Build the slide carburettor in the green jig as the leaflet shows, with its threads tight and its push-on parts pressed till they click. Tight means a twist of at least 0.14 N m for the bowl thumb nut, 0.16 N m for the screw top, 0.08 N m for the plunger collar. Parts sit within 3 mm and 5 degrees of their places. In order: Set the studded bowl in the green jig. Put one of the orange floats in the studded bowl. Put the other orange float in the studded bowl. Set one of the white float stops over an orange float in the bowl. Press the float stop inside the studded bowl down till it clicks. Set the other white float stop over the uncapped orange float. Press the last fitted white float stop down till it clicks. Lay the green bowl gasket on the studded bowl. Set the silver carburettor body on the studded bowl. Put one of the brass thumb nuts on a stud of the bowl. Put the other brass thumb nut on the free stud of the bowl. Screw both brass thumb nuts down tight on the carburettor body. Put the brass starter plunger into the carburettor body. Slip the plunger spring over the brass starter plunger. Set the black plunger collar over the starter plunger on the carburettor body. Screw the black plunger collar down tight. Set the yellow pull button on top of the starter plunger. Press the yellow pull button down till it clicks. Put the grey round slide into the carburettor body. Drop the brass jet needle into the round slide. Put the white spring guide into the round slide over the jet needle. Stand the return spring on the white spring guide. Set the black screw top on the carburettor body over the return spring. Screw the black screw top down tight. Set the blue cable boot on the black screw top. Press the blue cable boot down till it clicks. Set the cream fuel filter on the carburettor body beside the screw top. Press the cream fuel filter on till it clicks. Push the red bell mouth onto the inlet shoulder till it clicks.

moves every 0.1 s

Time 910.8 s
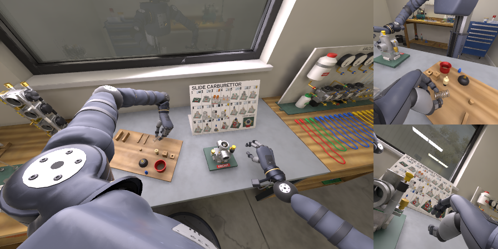C548 R580638332484570570505430571023t515528624i524566625m506566626r490540566l479539560e621594214 L461639354454577455430500572006t515468624i516438626m506456569r490459561l479460555e430566341 E532548

L511475496503502496500e489483499
L516480494505503491500t501495499i500504499
L522484492506503487500
L527485490507504485500
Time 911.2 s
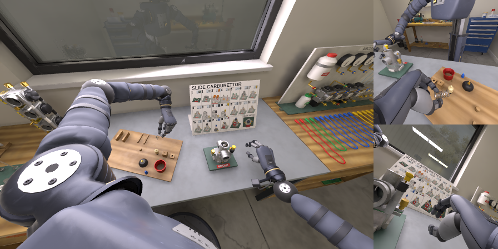C548 R580638332484570570505430571023t515528624i524566625m506566626r490540566l479539560e621594215 L467631352460583461433503574006t515468624i515438626m506456569r490459561l479460555e425560340 E532548

L530486489509505484500
L531486489509505484500
L531486489508505484500t501494499i501505499m500500499r500499499l500500499e491493496
L531486489508504483500t501493498i501506498m500500498r500499498e494492498
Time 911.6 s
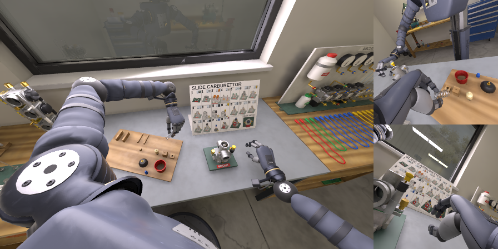C548 R580638332484570570505430571023t515528624i524566625m506566626r490540566l479539560e621594215 L482625348480595476441508580006t516468625i515438626m506456569r490459561l479460555e420557338 E532548

L531487489508504483500t501492498i501508498l500500498e495495498
L531487489508505484500m500500498r499499498l500499498
L531487489508505484500m500499498
L531487488509505483500r500499498
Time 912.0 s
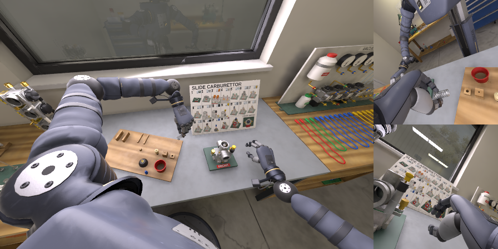C548 R580638332484570570505430571023t515528624i524566625m506566626r490540566l479539560e621594215 L495620344500599487448511585006t516468624i515438626m506456566r490458559l478459553e419555338 E532548

L531487489509505483500r500500499
L531487489508505484500
L531487489508504484500
L531488489508504483500t501493498i501507498e502499501
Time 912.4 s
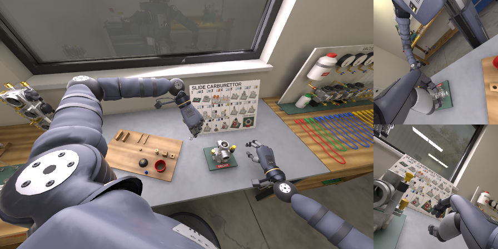C548 R580638332484570570505430571023t515528624i524566625m506566626r490540566l479539560e621594215 L511614340526597500458511590006t516468624i515438626m506455565r490458558l478459552e419556338 E532548

L531488489508505483500t501492498i501508498
L531488489509505484500t501493498i501507498
L531489489509505484500t500494498i501506498
L532488490509505483500t500495499m500501501r500500501l501500501
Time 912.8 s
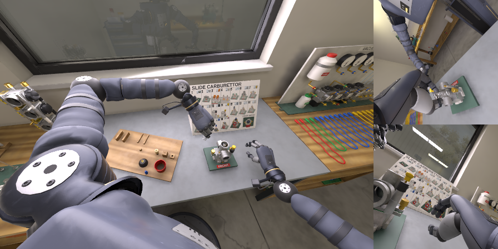C548 R580638332484570570505430571023t515528624i524566625m506566626r490540566l479539560e621594215 L525609335548587510467508594006t516468624i515438626m506455565r490458558l478459552e421557339 E532548

L532488490508505483500i501505499l501501501
L530489490508505484500m500501502r500501502l501501502e510505504
L524493492509505484500e506506502
L517498494508504484500
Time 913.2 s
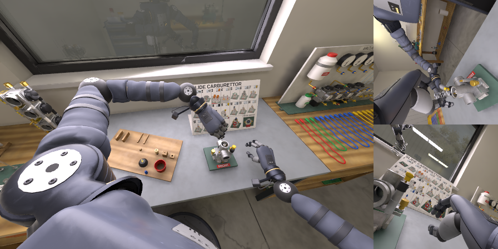C548 R580638332484570570505430571023t515528624i524566625m506566626r490540566l479539560e621594215 L538603332568572515476502597006t516468625i516437626m506456567r490459560l479460554e424559340 E532548

L515509495505503490500
L515518495
L511520497500500499500
L504517499
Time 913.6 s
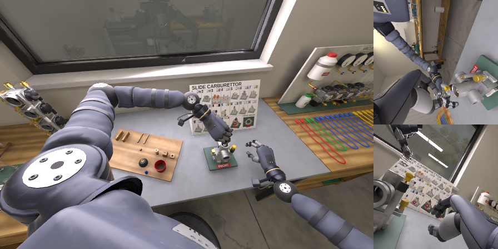C548 R580638332484570570505430571023t515528624i524566625m506566626r490540566l479539560e621594214 L544609330575564516478500598006t516468625i516437626m506456567r490459560l479460554e428565340 E532548

L500510500
hold
L499500500
hold
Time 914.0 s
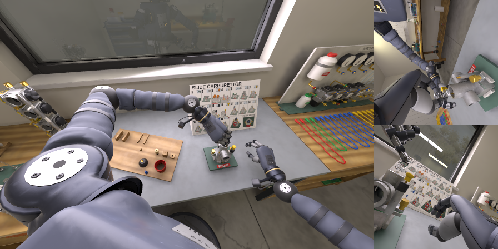C548 R580637332484570570505430571023t515528624i524566625m506566626r490540566l479539560e621594215 L545611330575564517478501598006t516468625i516437626m506456567r490459560l479460554e428566340 E532548

hold
L499502500
L499505501
L499507501
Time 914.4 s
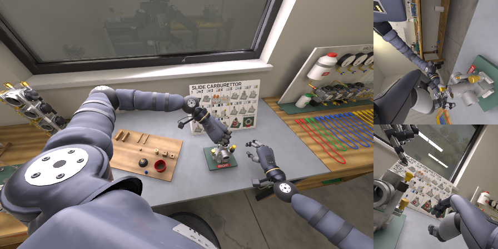C548 R580638332484570570505430571023t515528624i524566625m506566626r490540566l479539560e621594215 L544612330575564517478501598006t516468625i516437626m506456567r490459560l479460554e428567340 E532548

L500507500
L500507500
L500508500e502501500
L500508500e502501500
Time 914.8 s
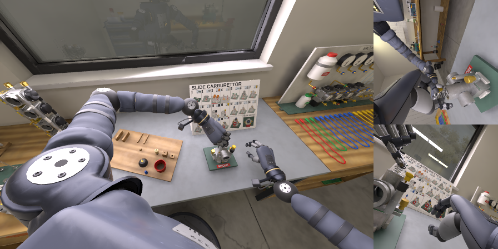C548 R580638332484570570505430571023t515528624i524566625m506566626r490540566l479539560e621594215 L544616330575564517478501598006t516468625i516437626m506456567r490459560l479460554e428568340 E532548

L500508499e502502500
L500509499
L500507500
L500504500
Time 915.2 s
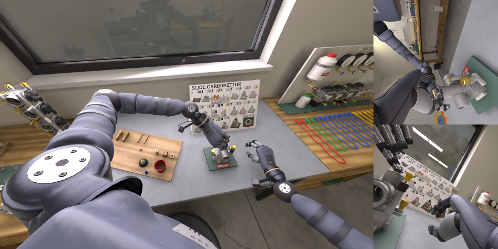C548 R580638332484570570505430571023t515528624i524566625m506566626r490540566l479539560e621594215 L544619330575564516478501598006t516468625i516437626m506456567r490459560l479460554e429569340 E532548

hold
hold
hold
hold
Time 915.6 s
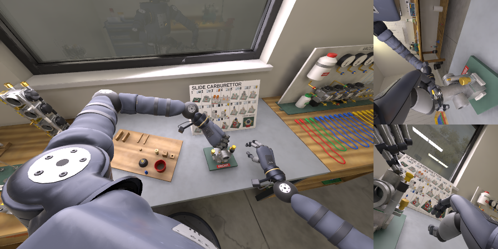C548 R580638332484570570505430571023t515528624i524566625m506566626r490540566l479539560e621594215 L544620330575564517478501598006t515468625i516437626m506456567r490459560l479460554e429570340 E532548

Lt501496499i500504499
Lt500499500i500501500
Lt500501500i500499500
Lt500502500i500498500
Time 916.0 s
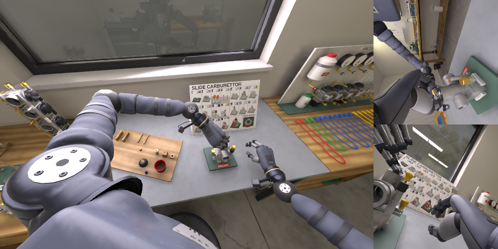C548 R580638332484570570505430571023t515528624i524566625m506566626r490540566l479539560e621594215 L544620330575564517478501598008t515469625i515436626m506456567r490459560l479460554e429570340 E532548

Lt500503500i500497500
Lt500504500i500495500
Lt500505500i500494500m500500502r500500502l500500502
L500500500i499497500l500501504
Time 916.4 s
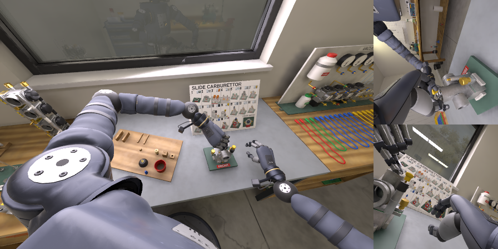C548 R580638332484570570505430571023t515528624i524566625m506566626r490540566l479539560e621594215 L544620330575564517478501598014t515473625i516432626m506456568r490459560l479460555e429570340 E532548

Lm500500502l500501504
Li500501500m500500502r500500502
Lm500500502r500500502l500500502
Lm500500502r500500502
L500499500m500500502r500500502
L500494500m500500502
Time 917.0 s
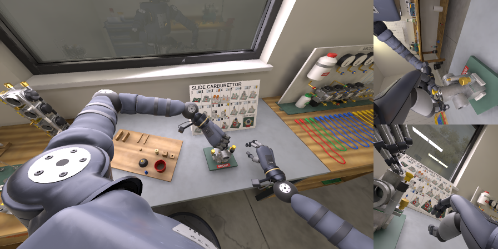C548 R580638332484570570505430571023t515528624i524566625m506566626r490540566l479539560e621594215 L544620330575564517478501598016t515475625i515431626m507457571r490459564l478461560e429570340 E532548

L500490500m500500502r500501501
L500492500m500500502r500501501
hold
L500499500
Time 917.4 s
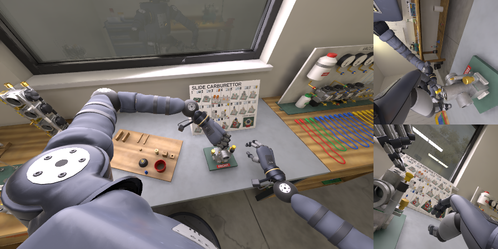C548 R580638332484570570505430571023t515528624i524566625m506566626r490540566l479539560e621594215 L544617330575564517478501598016t515475625i515431626m507457574r490460566l478461560e428568340 E532548

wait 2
Lt500504501i500495501m499500505
Lt500515502i502483502m499497521
Lt500528500i505471500m498475542
Lt500532498i504472498m499451545
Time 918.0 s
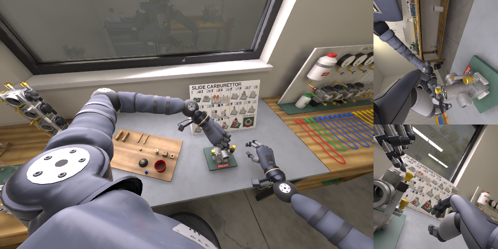C548 R580638332484570570505430571023t515528624i524566625m506566626r490540566l479539560e621594215 L544617330575564517478501598030t515484626i516420628m506456588r490460566l478461560e428568340 E532548

Lt500524496i507480496m500442528
Lm502462508
Li503496499m502480500
hold
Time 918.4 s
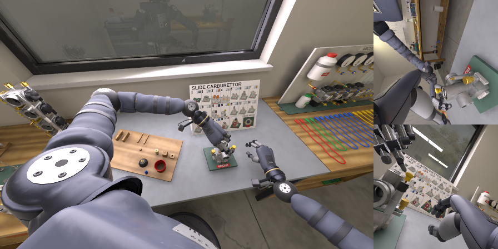C548 R580638332484570570505430571023t515528624i524566625m506566626r490540566l479539560e621594215 L544617330575564517478501598096t515512623i524394624m506397625r490460566l478461560e428568340 E532548

hold
Lm500499500
hold
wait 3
L500491500t500490502i500504501m500504500
